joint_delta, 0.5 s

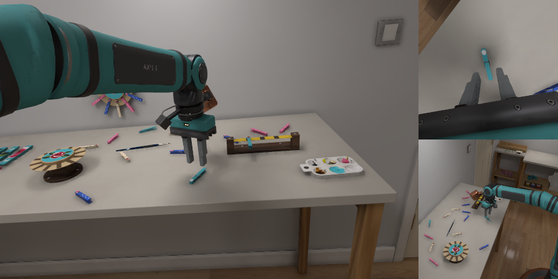R joints 0 5 99 0 76 10, 706 0 54, 0 0 -100, 18 98 0, 30. Camera 130 -291 386, 84 36 -40, 36 -93 -9

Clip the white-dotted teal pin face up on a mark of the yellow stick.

R501508530500462500500
